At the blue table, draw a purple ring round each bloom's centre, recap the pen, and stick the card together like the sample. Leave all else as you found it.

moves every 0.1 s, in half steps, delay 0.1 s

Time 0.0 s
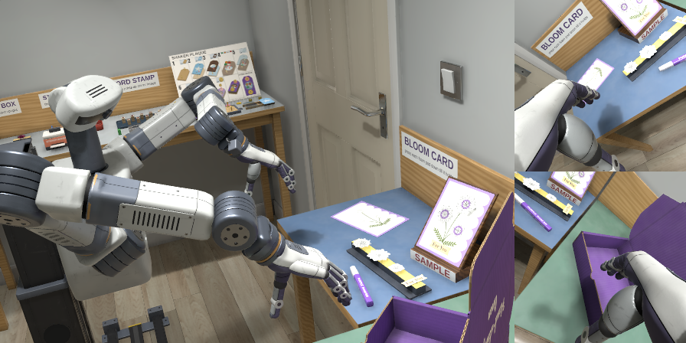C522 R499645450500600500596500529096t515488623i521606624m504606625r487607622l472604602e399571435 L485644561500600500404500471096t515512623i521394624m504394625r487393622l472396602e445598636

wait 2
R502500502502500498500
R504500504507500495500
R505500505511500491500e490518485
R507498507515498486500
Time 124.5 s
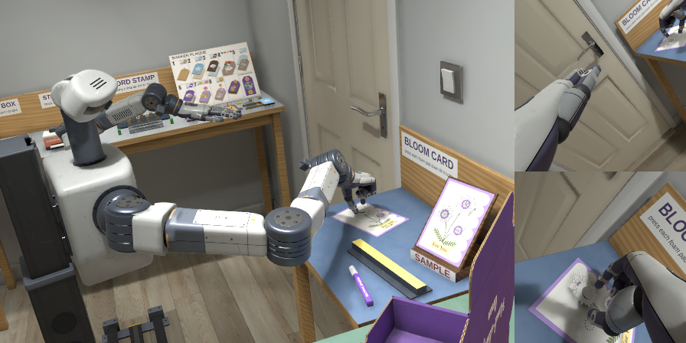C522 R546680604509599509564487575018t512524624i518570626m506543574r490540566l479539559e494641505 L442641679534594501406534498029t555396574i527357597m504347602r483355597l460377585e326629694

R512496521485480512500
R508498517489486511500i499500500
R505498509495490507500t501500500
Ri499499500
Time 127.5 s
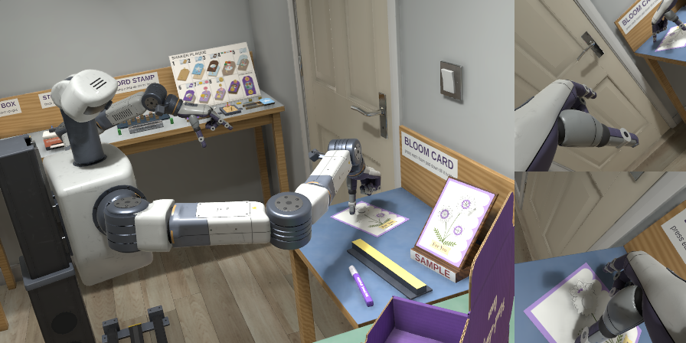C522 R547679607501600502555498583072t515488623i515606624m506543574r490540566l479539559e495639514 L442641679534594501406534498062t528502626i516394623m506456578r490460573l477461569e326629694

Lt491506498r500500495l502500495
Ll501499496
hold
Rt500508501i500493501 L506500497498498500500t499492502i499514502
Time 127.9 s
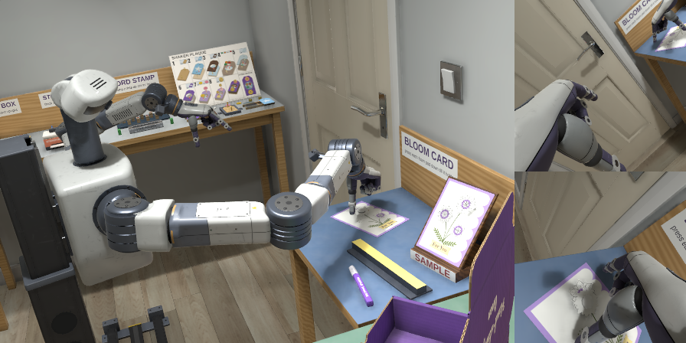C522 R547679607501600502555498583072t515488623i515606624m506543574r490540566l479539559e495639514 L442641679534594501406534498071t515512623i516395624m506457574r490460567l479461560e326629694

R500502500t500511501i500489501 L519500488493494505500t500489502i499518502
R502504500t500513500i500488501 L535500476485490508500t500488501i500515501
R502506500t500511496i500491498 L552500466479486510500t500490500i500511500
R500506500t500512490i500490489 L562500459475482513500t500492499i500511499
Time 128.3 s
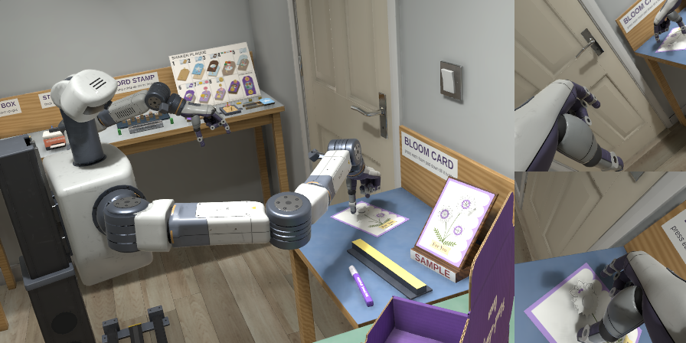C522 R547680607501600502555498583052t515501624i515592626m506543574r490540566l479539559e495639514 L447641675531595495405530490050t515500625i515413626m506457574r490460566l479461560e334621697

R500506500t500512483i500488482 L565498456474482515500t500491500i500511500
R500506498t501510486i501490485 L563498456473482513500t500490500i500512500e581430501
R500506498t501512492i501490493 L564500458473480513500t500489500i500512500
R500506500t501510498i502489499 L563500456473480513500t500490500i500512500
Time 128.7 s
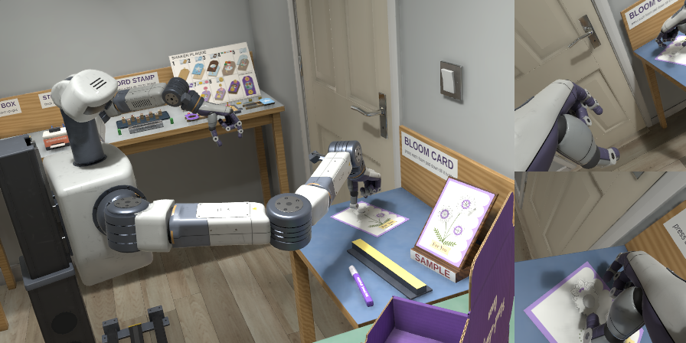C522 R547681607501600502555498583029t516516607i516577608m506543574r490540566l479539559e495640514 L460641665522595480405516473031t515488625i515427626m506457574r490460566l479461560e351606697

R500506500t500506500i500497500 L563500456473482513500t500491500i500505500
R500506500t500506498i501494497m500500499r500500499l500500499 L564500458473482513500t500490500i500505500
R500504500t500499500i500496500m500500501r499500500l500500501 L564500458473482513500t500489500
R500504500t500498500m500500501l500500501 L563502456473480513500t501494498i501508498e578466477
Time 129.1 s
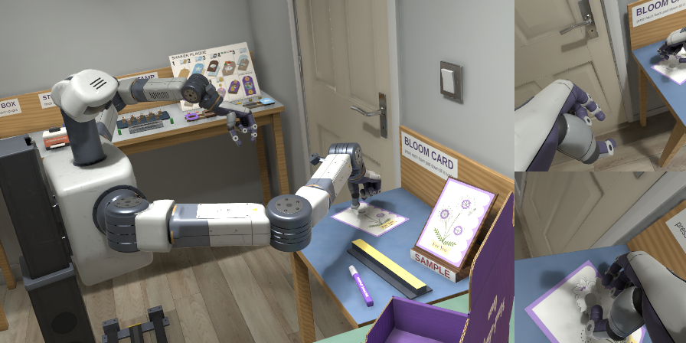C522 R547682607501600502555498583015t517526606i517568607m506543574r490540566l479539559e495640514 L474640656516592464409500459015t515476625i515436626m506457574r490460566l479461560e369598695

R500506500t500501500i500499501 L562502459473480513500t500499500i500501500
R500506500t500502499i500497499m500500499 L562500459473482513500t501493498i501506498r500500499l500500499
R500506500t501510497i502490495m500500497r500500498l501500498 L561502457473482513500t501482495i502516494m500500497r500500497l500500497
R500506500t500501500i500499500m500501500r501500500l501500500 L562502459473482513500t500500501i500498501m500500499r500500499l501500500
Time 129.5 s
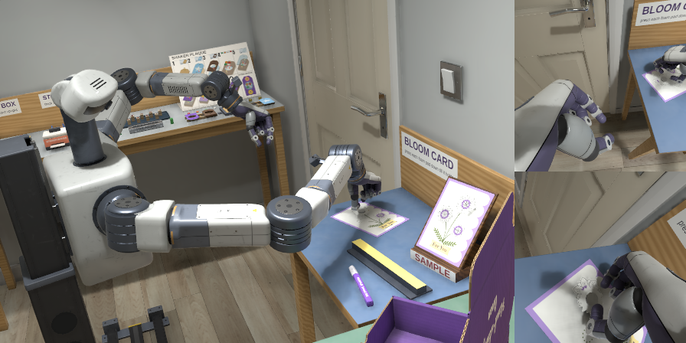C522 R547683607501600502555498583013t517527606i518565607m506543574r490540566l478539560e495641514 L487640646513585448416481449004t516468623i516442624m506457574r490460566l478461559e384594689

R500506500t500500501i499503501m500500501 L561502457473480513500t499501501i499497501r500500501l501500501
R500504500r500500501 L561502457473480513500t499507502i498490503m500500502e567498468
R500506500 L561502457475482513500e566500464
R500506500 L558502461475484513500e563506467
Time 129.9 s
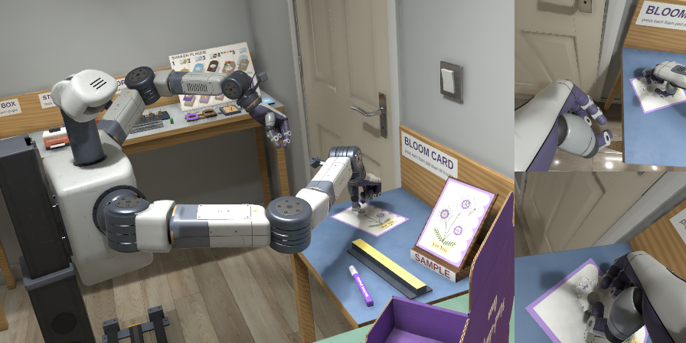C522 R547684607501600502555498583011t517528606i518565607m506543574r490540566l479539560e495641514 L500640636513574435427462443004t515467624i516441625m506457574r490460566l479461560e399594682

L547502468479486510500
R500502500 L532500478487490506500
L515500488494494503500i500499500
hold
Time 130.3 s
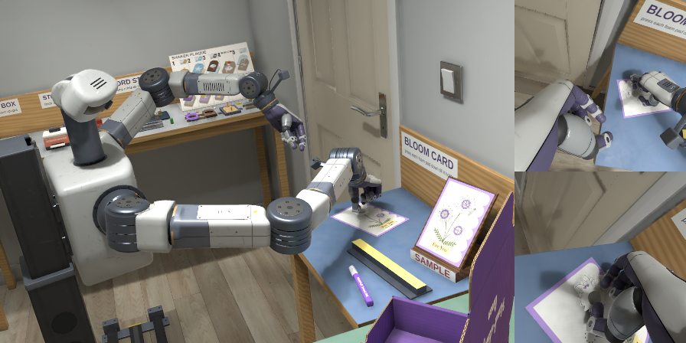C522 R548685607501600502555498583011t517528606i517566607m506543574r490540566l479539560e495642514 L509641630514567427435450442006t515469624i515439625m506457574r490460566l479461560e407596678

hold
hold
hold
R500508500
R500514502
